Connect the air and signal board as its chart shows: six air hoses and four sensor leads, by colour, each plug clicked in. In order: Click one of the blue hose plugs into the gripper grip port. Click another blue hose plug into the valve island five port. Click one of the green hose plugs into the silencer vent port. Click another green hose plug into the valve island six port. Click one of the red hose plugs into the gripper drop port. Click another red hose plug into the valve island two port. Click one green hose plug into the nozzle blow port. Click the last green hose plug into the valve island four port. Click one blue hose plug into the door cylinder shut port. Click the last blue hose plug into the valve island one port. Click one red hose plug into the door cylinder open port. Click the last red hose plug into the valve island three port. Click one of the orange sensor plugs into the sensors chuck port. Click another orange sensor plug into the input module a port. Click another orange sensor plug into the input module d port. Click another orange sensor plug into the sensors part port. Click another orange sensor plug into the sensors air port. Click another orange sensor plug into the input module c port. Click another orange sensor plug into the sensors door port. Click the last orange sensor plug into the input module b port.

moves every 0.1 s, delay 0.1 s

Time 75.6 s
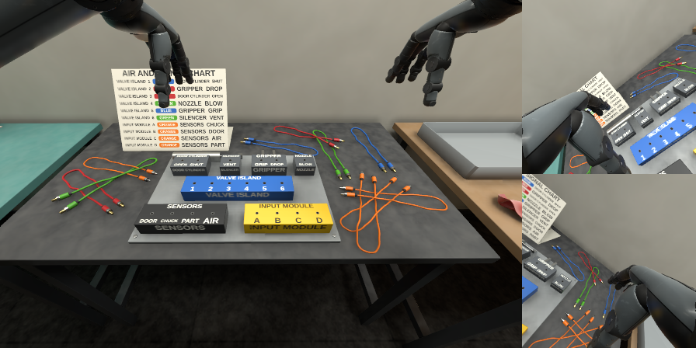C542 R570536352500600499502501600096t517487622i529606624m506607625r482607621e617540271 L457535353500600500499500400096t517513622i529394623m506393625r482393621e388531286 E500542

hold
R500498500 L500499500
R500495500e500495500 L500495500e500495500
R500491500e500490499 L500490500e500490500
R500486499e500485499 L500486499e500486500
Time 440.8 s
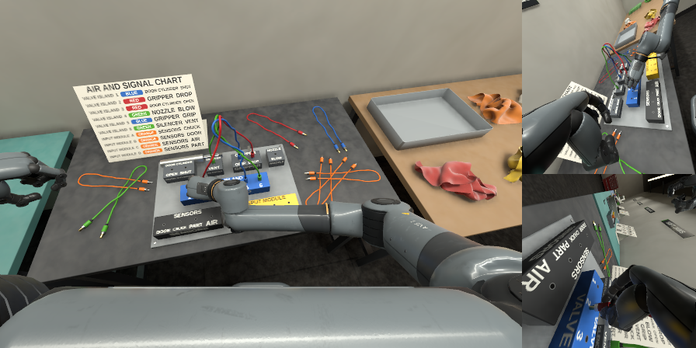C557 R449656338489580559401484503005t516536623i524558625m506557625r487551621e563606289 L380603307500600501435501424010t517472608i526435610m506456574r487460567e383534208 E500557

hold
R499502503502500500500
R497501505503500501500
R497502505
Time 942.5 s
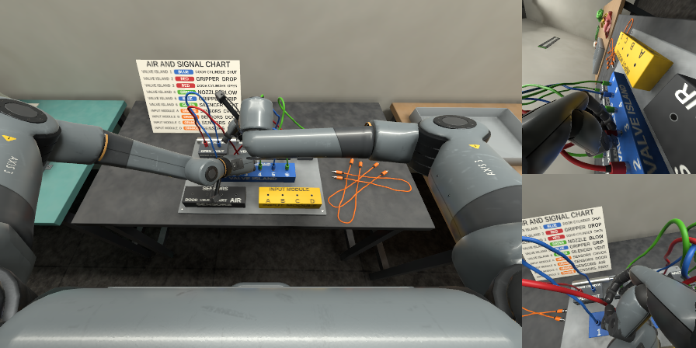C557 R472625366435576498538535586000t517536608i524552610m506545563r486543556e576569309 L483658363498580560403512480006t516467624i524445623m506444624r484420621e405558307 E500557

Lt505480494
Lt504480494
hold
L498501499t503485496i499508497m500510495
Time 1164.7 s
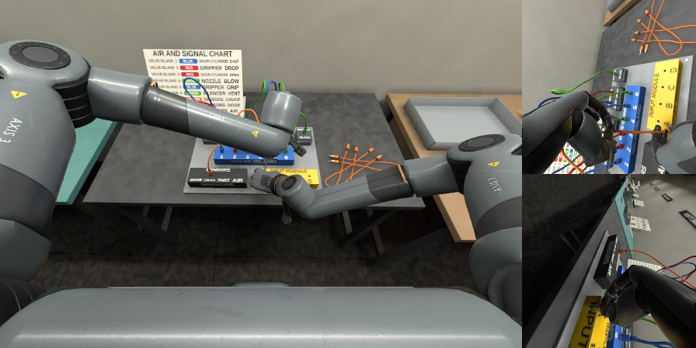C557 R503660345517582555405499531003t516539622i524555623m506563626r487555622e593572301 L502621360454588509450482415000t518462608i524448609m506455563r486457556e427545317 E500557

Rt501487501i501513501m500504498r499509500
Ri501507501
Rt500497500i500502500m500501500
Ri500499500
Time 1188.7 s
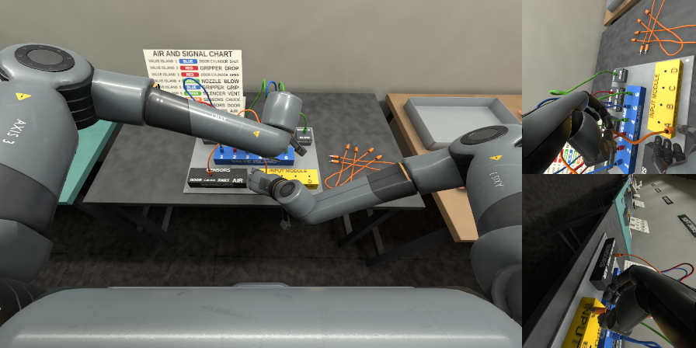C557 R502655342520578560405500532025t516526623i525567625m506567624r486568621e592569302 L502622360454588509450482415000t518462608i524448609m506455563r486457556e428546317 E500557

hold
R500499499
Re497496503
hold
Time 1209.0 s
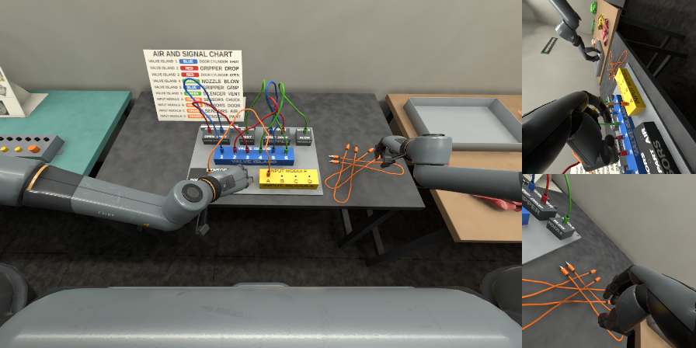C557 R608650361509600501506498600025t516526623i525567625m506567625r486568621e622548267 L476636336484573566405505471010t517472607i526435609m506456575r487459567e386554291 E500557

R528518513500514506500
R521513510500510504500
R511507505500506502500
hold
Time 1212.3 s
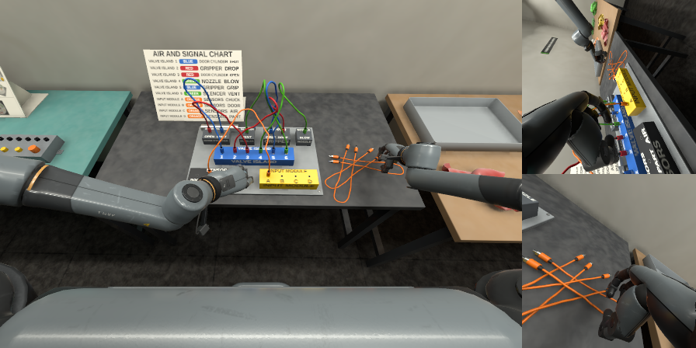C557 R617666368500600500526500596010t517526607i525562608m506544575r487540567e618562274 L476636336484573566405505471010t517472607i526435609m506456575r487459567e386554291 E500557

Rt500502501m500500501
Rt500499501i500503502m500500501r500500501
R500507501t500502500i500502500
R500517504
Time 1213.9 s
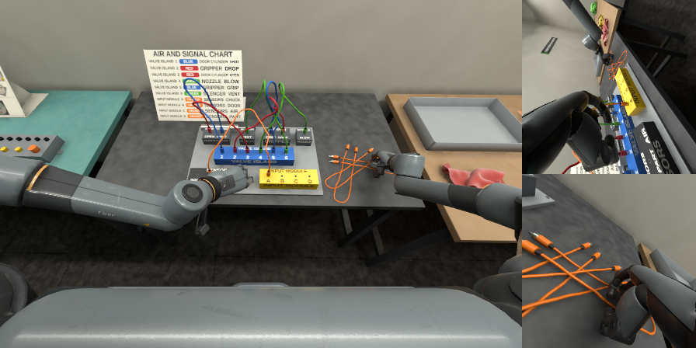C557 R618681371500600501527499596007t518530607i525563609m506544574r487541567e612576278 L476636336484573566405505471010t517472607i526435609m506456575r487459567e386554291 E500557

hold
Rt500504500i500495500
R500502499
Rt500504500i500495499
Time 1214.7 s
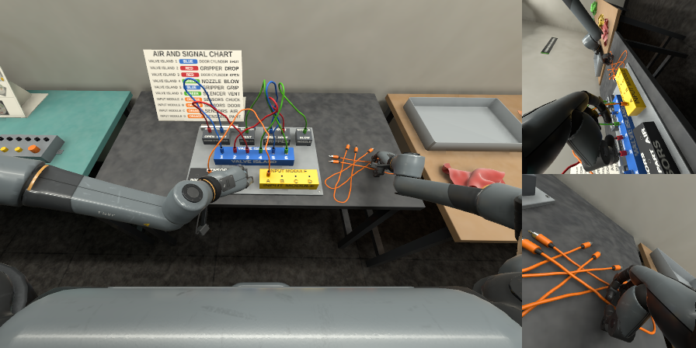C557 R617681370500600501527499596000t518535607i525555609m506544574r487541567e611576278 L476636336484573566405505471010t517472607i526435609m506456575r487459567e386554291 E500557

Rt500503500i500495500
Rt500504500
Rt500504500i500495499
Rt500501499i500498499
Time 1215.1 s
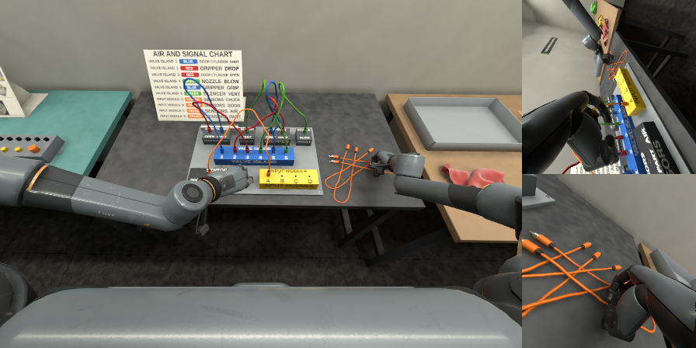C557 R617681370500600500527500596000t518536608i524552610m506544574r487541567e612576278 L476636336484573566405505471010t517472607i526435609m506456575r487459567e386554291 E500557

Rt500504498i500495497m500500499r500500499
Rt500507497i499493496m500500497r500500497
R500501500i499493496
Rm500500497r500500497
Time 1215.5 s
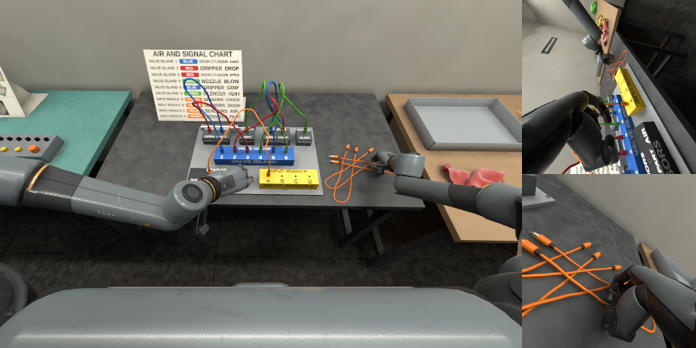C557 R617681370500600500527500596000t518536608i524551609m506544573r487541565e612576278 L476636336484573566405505471010t517472607i526435609m506456575r487459567e386554291 E500557

Rm500500497r500500497
Rm500500497r500500497
Rm500500497r500500497
Rm500500497r500500497
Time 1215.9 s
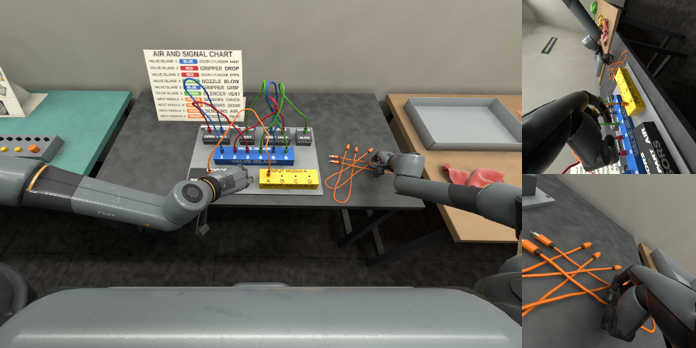C557 R617681370500600500527500596000t518536608i524552609m506544569r487541561e612576278 L476636336484573566405505471010t517472607i526435609m506456575r487459567e386554291 E500557

Rm500500497
Rm500500497r500501497
Rm500500497
Rm500501498
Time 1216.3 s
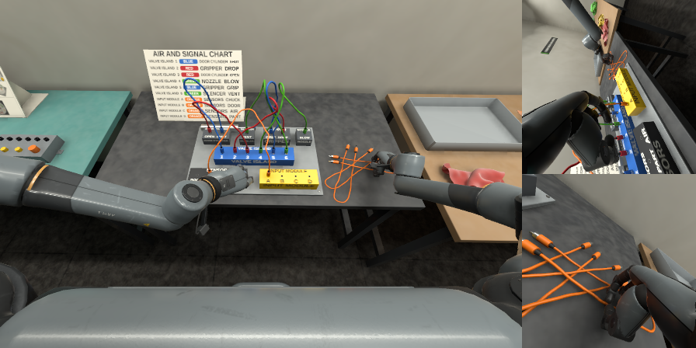C557 R617681370500600500527500596000t518536608i524552609m506544565r487541558e612576278 L476636336484573566405505471010t517472607i526435609m506456575r487459567e386554291 E500557

Rr500501499
Rm500501499
Rr500501499
hold
hold
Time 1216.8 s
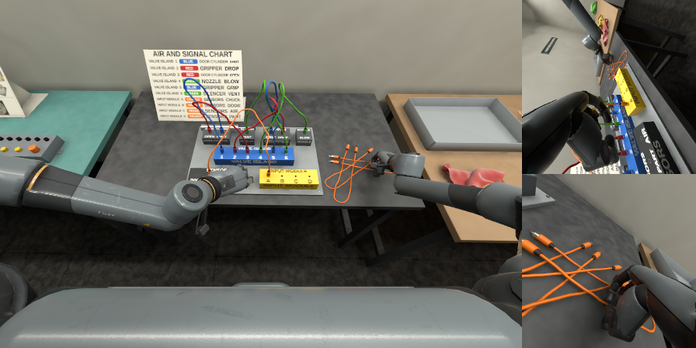C557 R617681370500600500527500596000t518536608i524552609m506545563r486543557e612576278 L476636336484573566405505471010t517472607i526435609m506456575r487459567e386554291 E500557

R500497500
R501493501
R503488503499500498500t500507497
R503483505e503481507
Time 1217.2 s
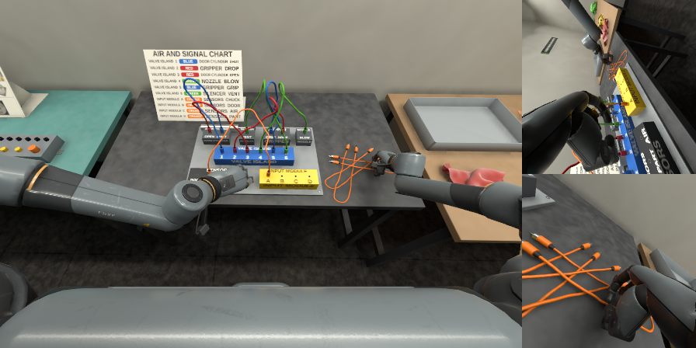C557 R618680370500600500527500596000t518536608i524552610m506545563r486543556e612574278 L476636336484573566405505471010t517472607i526435609m506456575r487459567e386554291 E500557

R505475506499500497500e504476507 Le500497503
R506470507499500496500e504472506
R508465509499500495500e503470507
R509461511498500495500e502470507
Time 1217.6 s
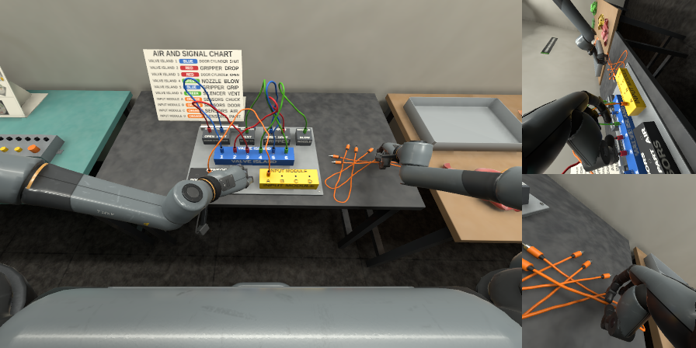C557 R620669373505600499527500596000t518536608i524552610m506545563r486543556e614565280 L476636336484573566405505471010t517472607i526435609m506456575r487459567e387553291 E500557

R510457512498500494500e501469506
R510454513498500494500e500469504
R508453513498500494500
R505453511498500494500
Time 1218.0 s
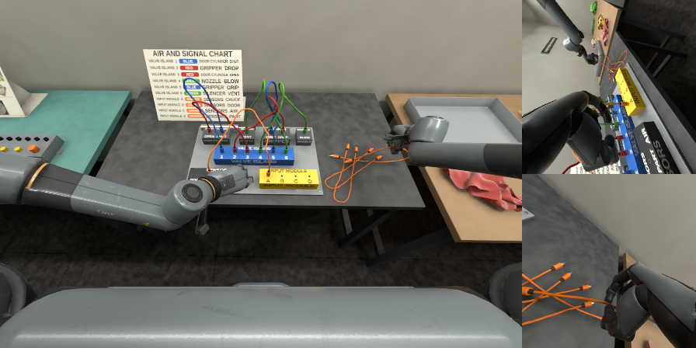C557 R625651378513599497527500596000t518536608i524552610m506545563r486543556e615551282 L476636336484573566405505471010t517472607i526435609m506456575r487459567e387553291 E500557

R504452510498500495500
R502452509499500496500
R499451508499500496500
R497451508499500496500
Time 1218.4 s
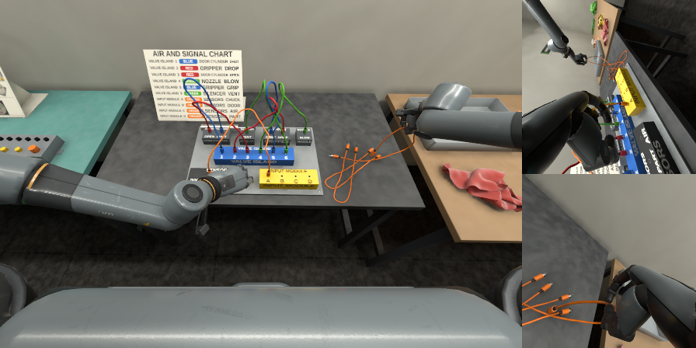C557 R627630383520598495527500596000t518536608i524552610m506545563r486543556e615541281 L476636336484573566405505471010t517472607i526435609m506456575r487459567e387553291 E500557

R495451508499500497500e498481497
R495451506499500498500e497480499
R494450506499500498500
R495450506499500497500
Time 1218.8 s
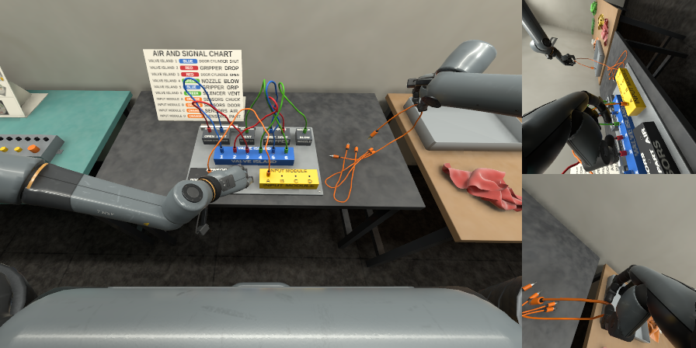C557 R625609386525597494527500596000t518536608i524552610m506545563r486543556e614532279 L476636336484573566405505471010t517472607i526435609m506456575r487459567e386553291 E500557

R494451506
R494450506499501498500
R495450506499501497500
R494452506499500497500
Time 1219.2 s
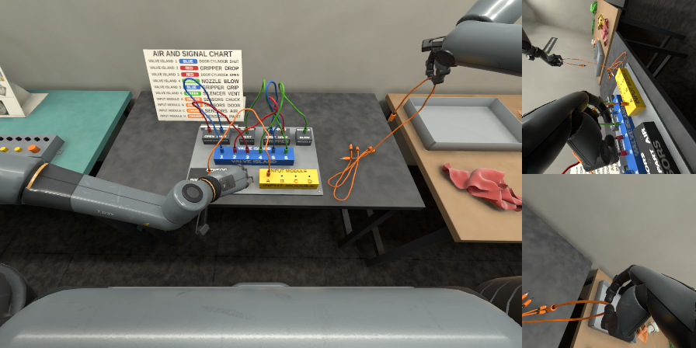C557 R623587389528596493527500596000t518536608i524552610m506545563r486543556e613527279 L476636336484573566405505471010t517472607i526435609m506456575r487459567e386553291 E500557

R494456505499500498500e491485506
R496460505499500498500e491487506
R496466504e493491506
R497473503499500498500
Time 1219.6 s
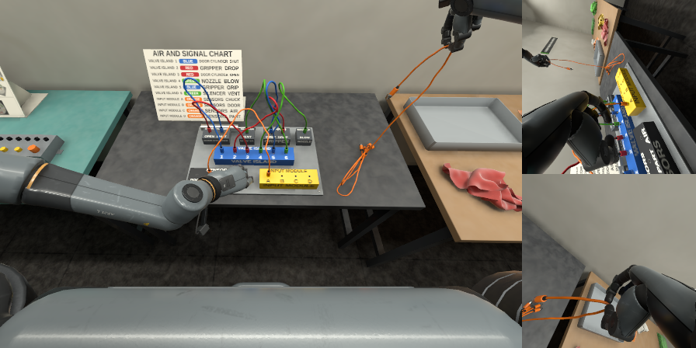C557 R621567391531595491527500596000t518536608i524552610m506545563r486543556e610521281 L476636336484573566405505471010t517472607i526435609m506456575r487459567e387553291 E500557

R498480502
R498486502
R499492501
hold
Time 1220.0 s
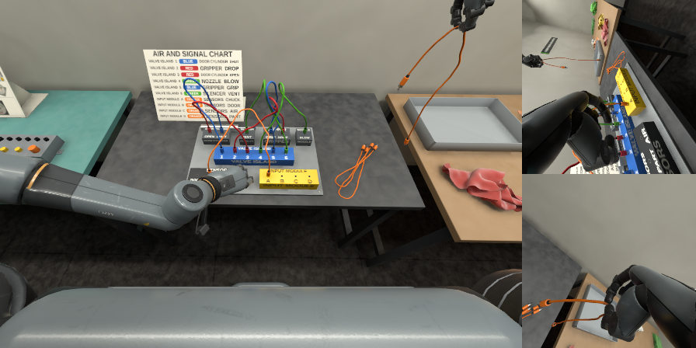C557 R620558392533594491527500596000t518536608i524552610m506545563r486543556e608519283 L476636336484573566405505471010t517472607i526435609m506456575r487459567e387553291 E500557

hold
hold
hold
hold
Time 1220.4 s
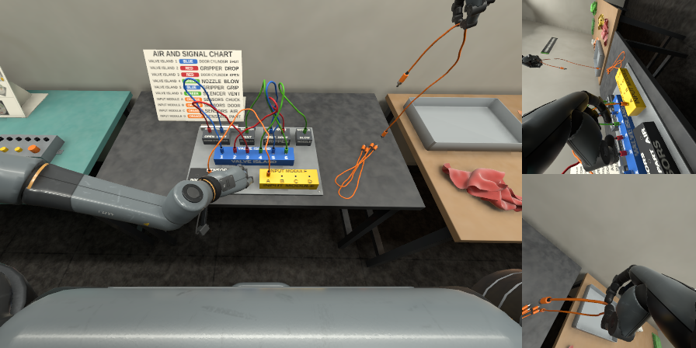C557 R620557392533594491527500596000t518536608i524552610m506545563r486543556e608519283 L476636336484573566405505471010t517472607i526435609m506456575r487459567e387553291 E500557

hold
hold
hold
hold
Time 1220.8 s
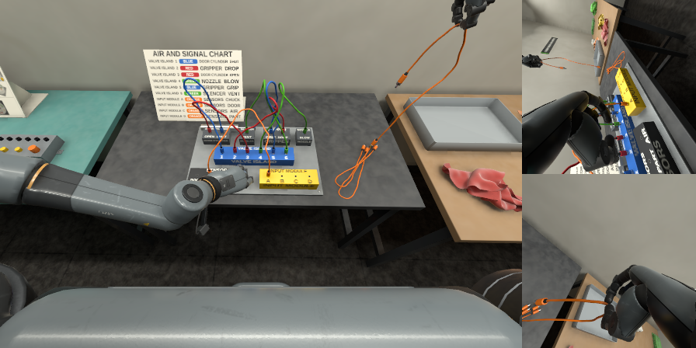C557 R620558392533594491527500596000t518536608i524552610m506545563r486543556e608519283 L476636336484573566405505471010t517472607i526435609m506456575r487459567e387553291 E500557

hold
hold
hold
hold
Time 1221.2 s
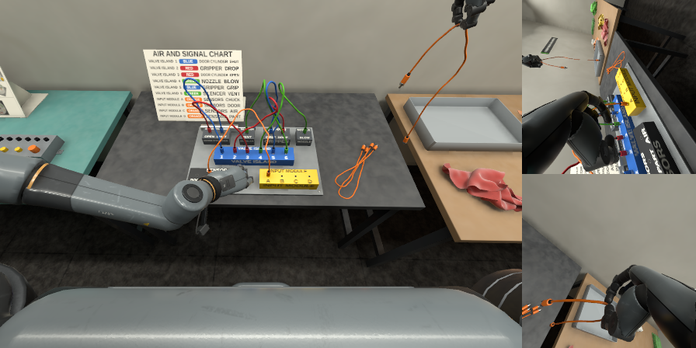C557 R620558392533594491527500596000t518536608i524552610m506545563r486543556e608519283 L476636336484573566405505471010t517472607i526435609m506456575r487459567e387553291 E500557

hold
hold
hold
hold
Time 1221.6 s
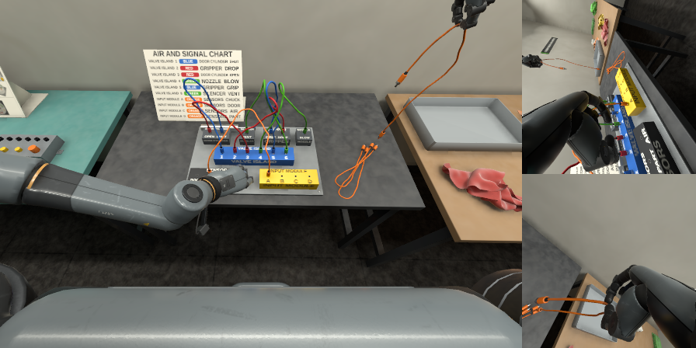C557 R620558392533594491527500596000t518536608i524552610m506545563r486543556e608519283 L476636336484573566405505471010t517472607i526435609m506456575r487459567e387553291 E500557

hold
hold
hold
hold
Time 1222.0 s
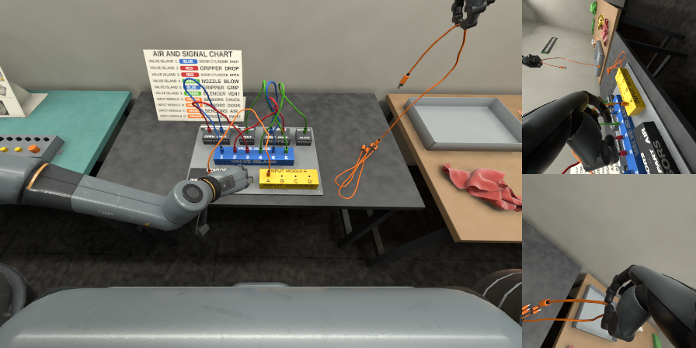C557 R620558392533594491527500596000t518536608i524552610m506545563r486543556e608519283 L476636336484573566405505471010t517472607i526435609m506456575r487459567e387553291 E500557

hold
hold
hold
hold
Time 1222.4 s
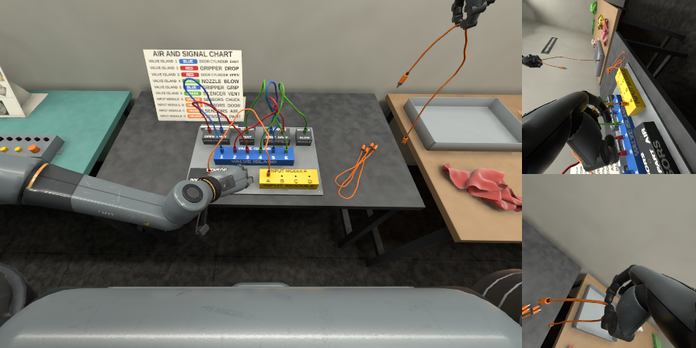C557 R620558392533594491527500596000t518536608i524552610m506545563r486543556e608519283 L476636336484573566405505471010t517472607i526435609m506456575r487459567e387553291 E500557

hold
hold
hold
hold
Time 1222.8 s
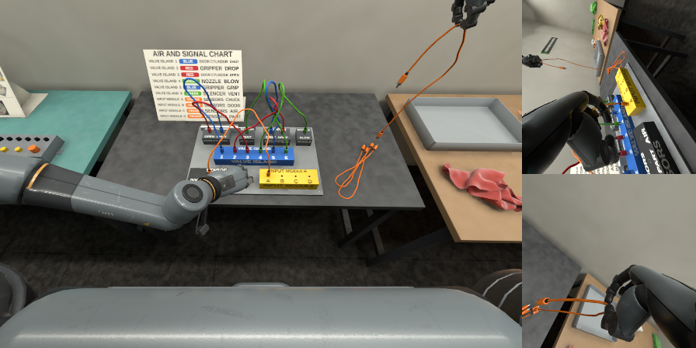C557 R620558392533594491527500596000t518536608i524552610m506545563r486543556e608519283 L476636336484573566405505471010t517472607i526435609m506456575r487459567e387553291 E500557

hold
hold
hold
hold
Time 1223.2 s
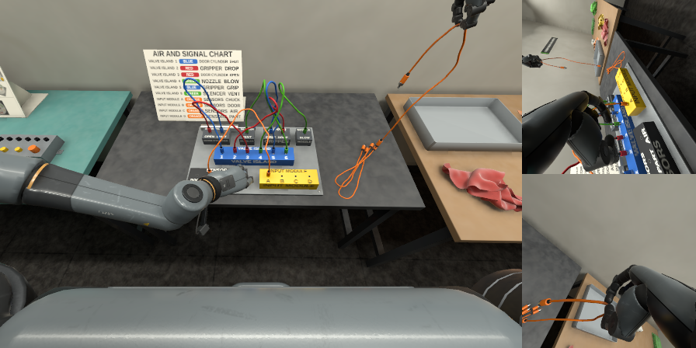C557 R620558392533594491527500596000t518536608i524552610m506545563r486543556e608519283 L476636336484573566405505471010t517472607i526435609m506456575r487459567e387553291 E500557

hold
hold
hold
hold
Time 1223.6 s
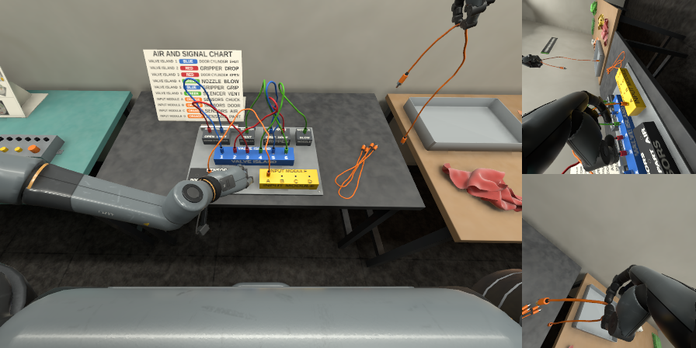C557 R620558392533594491527500596000t518536608i524552610m506545563r486543556e608519283 L476636336484573566405505471010t517472607i526435609m506456575r487459567e387553291 E500557

hold
hold
hold
hold
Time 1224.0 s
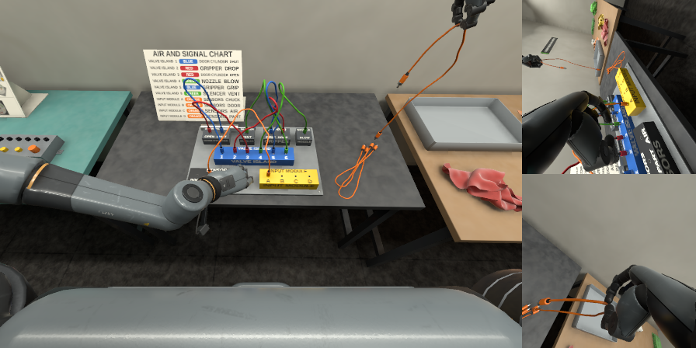C557 R620558392533594491527500596000t518536608i524552610m506545563r486543556e608519283 L476636336484573566405505471010t517472607i526435609m506456575r487459567e387553291 E500557

hold
hold
hold
hold
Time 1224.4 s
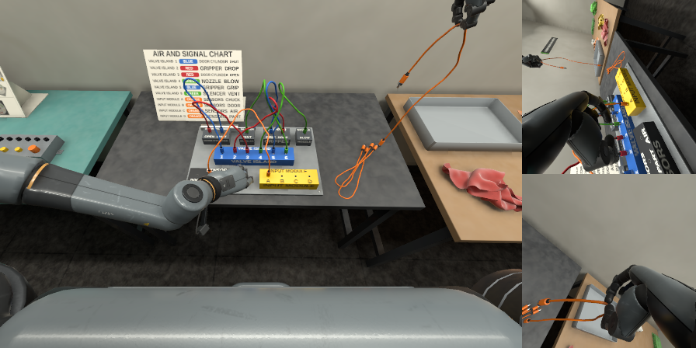C557 R620558392533594491527500596000t518536608i524552610m506545563r486543556e608519283 L476636336484573566405505471010t517472607i526435609m506456575r487459567e387553291 E500557

hold
hold
hold
hold
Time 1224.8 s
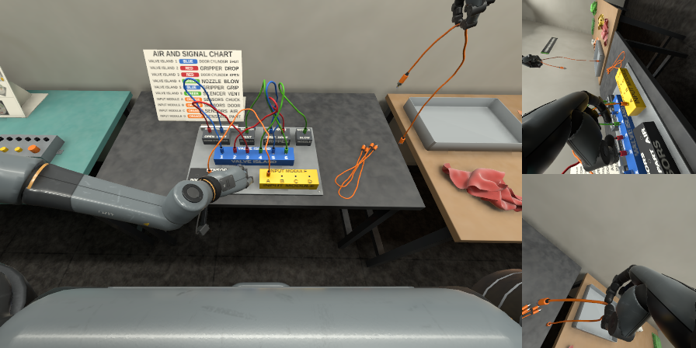C557 R620558392533594491527500596000t518536608i524552610m506545563r486543556e608519283 L476636336484573566405505471010t517472607i526435609m506456575r487459567e387553291 E500557

hold
hold
hold
hold
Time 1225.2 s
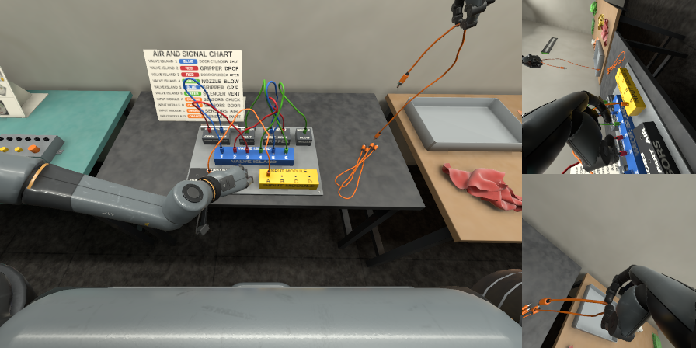C557 R620558392533594491527500596000t518536608i524552610m506545563r486543556e608519283 L476636336484573566405505471010t517472607i526435609m506456575r487459567e387553291 E500557

hold
hold
hold
hold
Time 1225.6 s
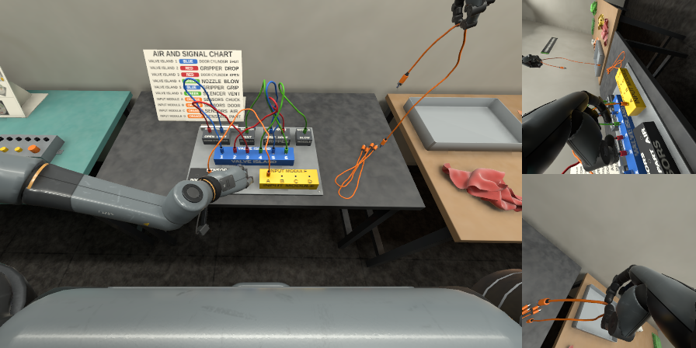C557 R620558392533594491527500596000t518536608i524552610m506545563r486543556e608519283 L476636336484573566405505471010t517472607i526435609m506456575r487459567e387553291 E500557

hold
hold
hold
hold
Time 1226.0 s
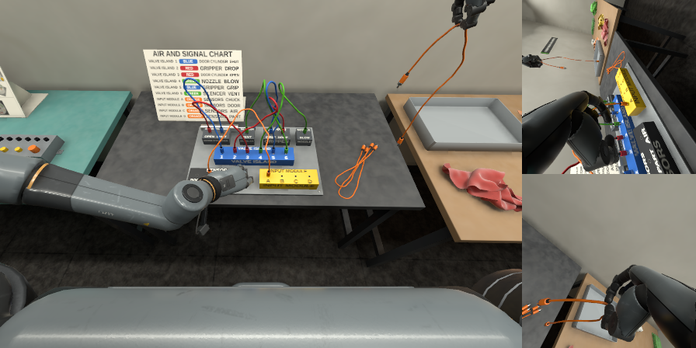C557 R620558392533594491527500596000t518536608i524552610m506545563r486543556e608519283 L476636336484573566405505471010t517472607i526435609m506456575r487459567e387553291 E500557

hold
hold
hold
hold
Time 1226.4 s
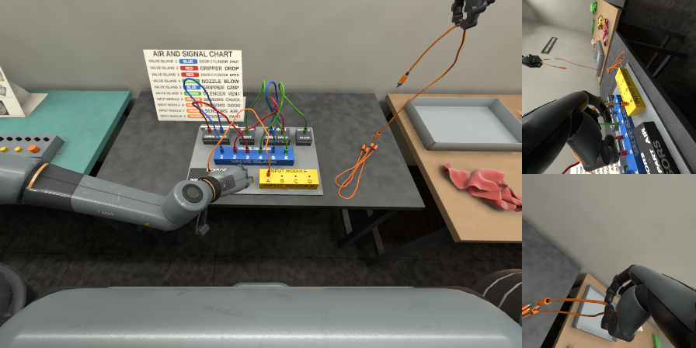C557 R620558392533594491527500596000t518536608i524552610m506545563r486543556e608519283 L476636336484573566405505471010t517472607i526435609m506456575r487459567e387553291 E500557

hold
hold
hold
hold
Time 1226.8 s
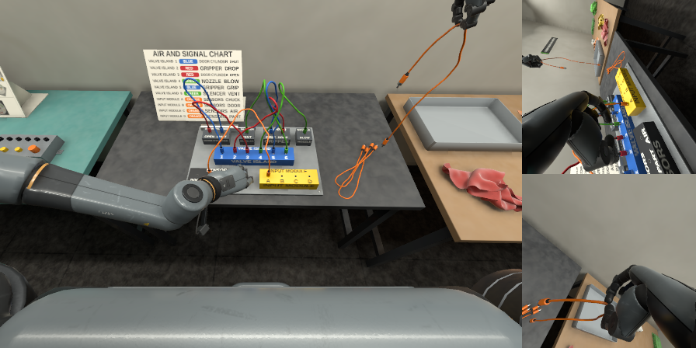C557 R620558392533594491527500596000t518536608i524552610m506545563r486543556e608519283 L476636336484573566405505471010t517472607i526435609m506456575r487459567e387553291 E500557

hold
hold
hold
hold
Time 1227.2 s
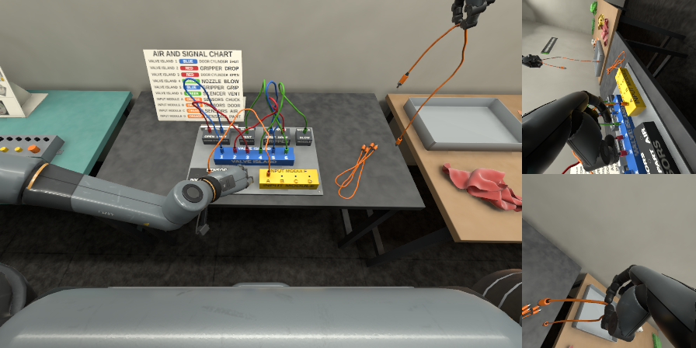C557 R620558392533594491527500596000t518536608i524552610m506545563r486543556e608519283 L476636336484573566405505471010t517472607i526435609m506456575r487459567e387553291 E500557

hold
hold
hold
hold
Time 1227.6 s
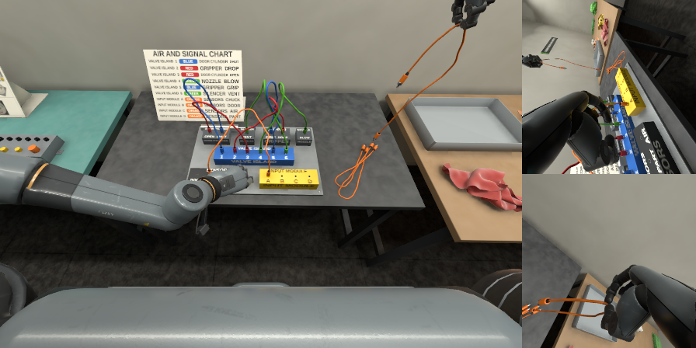C557 R620558392533594491527500596000t518536608i524552610m506545563r486543556e608519283 L476636336484573566405505471010t517472607i526435609m506456575r487459567e387553291 E500557

hold
hold
hold
hold
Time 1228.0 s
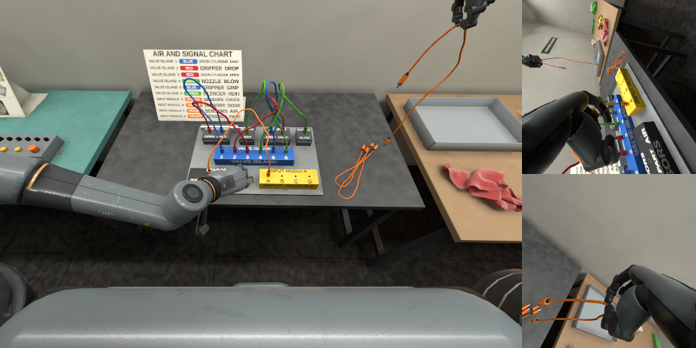C557 R620558392533594491527500596000t518536608i524552610m506545563r486543556e608519283 L476636336484573566405505471010t517472607i526435609m506456575r487459567e387553291 E500557

hold
hold
hold
hold
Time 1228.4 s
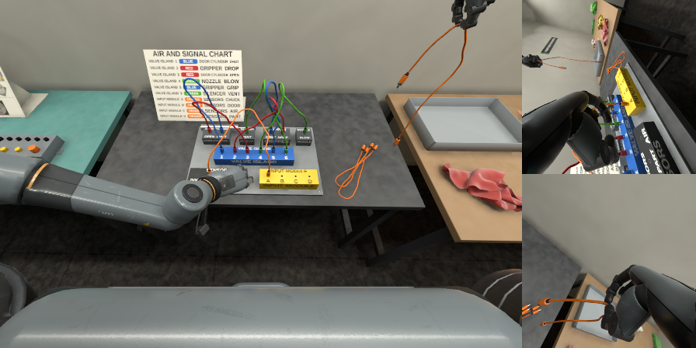C557 R620558392533594491527500596000t518536608i524552610m506545563r486543556e608519283 L476636336484573566405505471010t517472607i526435609m506456575r487459567e387553291 E500557

hold
hold
hold
hold
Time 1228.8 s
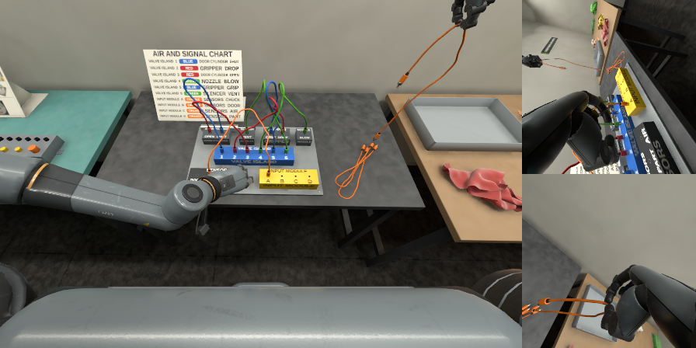C557 R620558392533594491527500596000t518536608i524552610m506545563r486543556e608519283 L476636336484573566405505471010t517472607i526435609m506456575r487459567e387553291 E500557

hold
hold
hold
hold
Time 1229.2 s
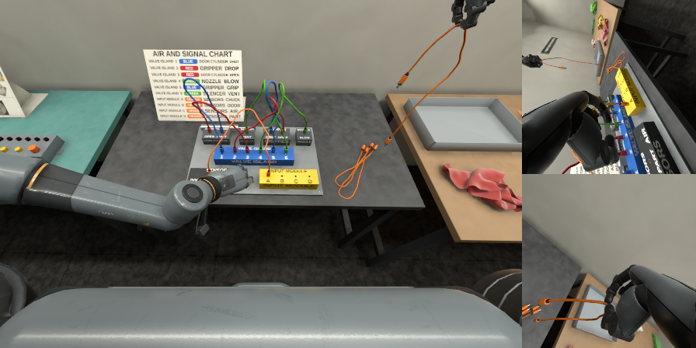C557 R620558392533594491527500596000t518536608i524552610m506545563r486543556e608519283 L476636336484573566405505471010t517472607i526435609m506456575r487459567e387553291 E500557

hold
hold
hold
hold
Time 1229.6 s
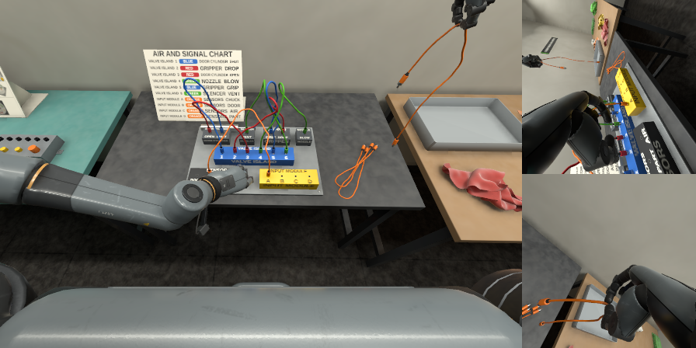C557 R620558392533594491527500596000t518536608i524552610m506545563r486543556e608519283 L476636336484573566405505471010t517472607i526435609m506456575r487459567e387553291 E500557

hold
hold
hold
hold
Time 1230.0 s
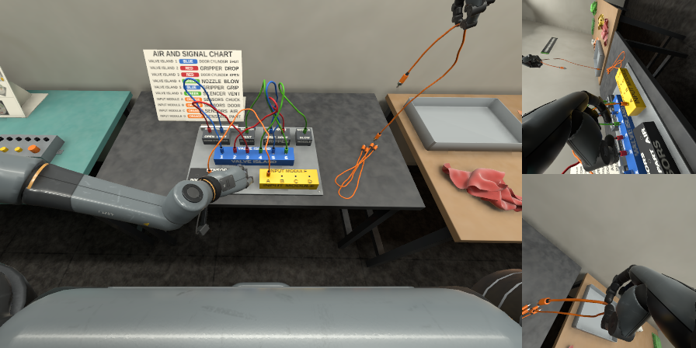C557 R620558392533594491527500596000t518536608i524552610m506545563r486543556e608519283 L476636336484573566405505471010t517472607i526435609m506456575r487459567e387553291 E500557

hold
hold
hold
hold
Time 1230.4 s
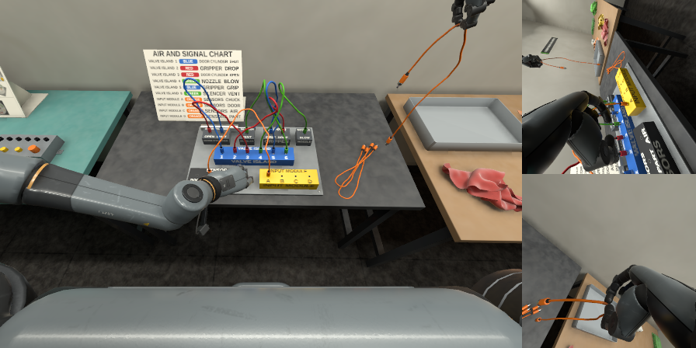C557 R620558392533594491527500596000t518536608i524552610m506545563r486543556e608519283 L476636336484573566405505471010t517472607i526435609m506456575r487459567e387553291 E500557

hold
hold
hold
hold
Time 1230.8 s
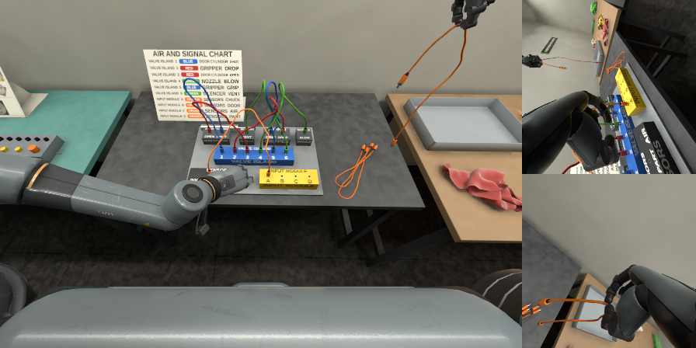C557 R620558392533594491527500596000t518536608i524552610m506545563r486543556e608519283 L476636336484573566405505471010t517472607i526435609m506456575r487459567e387553291 E500557

hold
hold
hold
hold
